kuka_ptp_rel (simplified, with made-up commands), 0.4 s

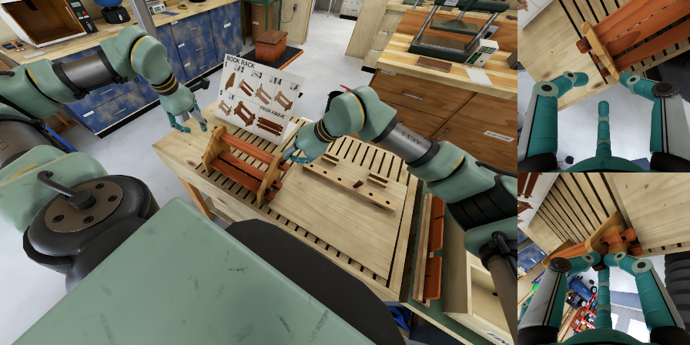R joints 78 4 -77 95 -129 90 33, 451 172 191, 4 46 -89, -87 -42 -25, 8, tips 0 -14 147, 7 4 144, -11 7 147. L joints 80 96 -71 122 -122 100 -93, 358 490 231, 27 0 -96, 1 -100 0, 50, tips 0 33 147, 29 -16 147, -28 -16 147. Torso joints 487. Base. Camera 85 46 613, 48 33 -81, 57 -82 0

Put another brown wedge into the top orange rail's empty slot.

R: PTP_REL {A1 -0.06, A2 -0.10, A3 -0.08, A4 -0.01, A5 -0.20, A6 0.00, A7 0.35}
R: GRIP(0.0)
L: GRIP(49.4)
